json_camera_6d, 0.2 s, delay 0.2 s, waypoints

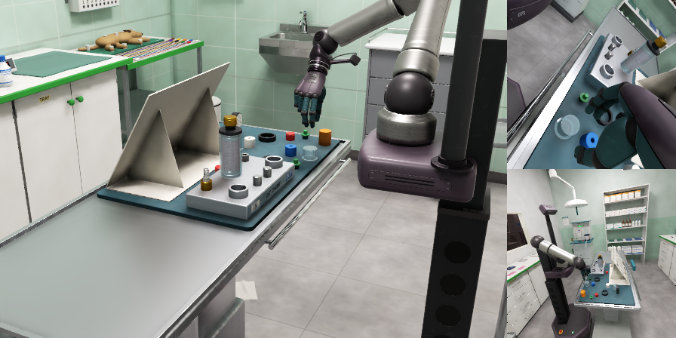R 173 -142 1729, -2 93 36, -43 32 -84, 47, tips 15 16 124, 24 78 125, 6 78 125, -10 40 66, -22 39 59. Base. Camera 635, 0 -93 -37
{"arm": {"position": [0.173, -0.142, 1.729], "rotation": [0.903, 0.171, -0.395, -0.430, 0.322, -0.844], "gripper": 0.047, "thumb": [0.015, 0.016, 0.124], "index": [0.024, 0.078, 0.125], "middle": [0.006, 0.078, 0.125], "ring": [-0.010, 0.040, 0.066], "little": [-0.022, 0.039, 0.059]}, "base": [0.000, 0.000, 0.000]}

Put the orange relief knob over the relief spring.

{"arm": {"position": [0.219, -0.152, 1.826], "rotation": [0.953, 0.114, -0.281, -0.303, 0.350, -0.887], "gripper": 0.047, "thumb": [0.015, 0.016, 0.124], "index": [0.024, 0.078, 0.125], "middle": [0.006, 0.078, 0.125], "ring": [-0.010, 0.040, 0.065], "little": [-0.022, 0.039, 0.059]}, "base": [0.000, 0.000, 0.001]}
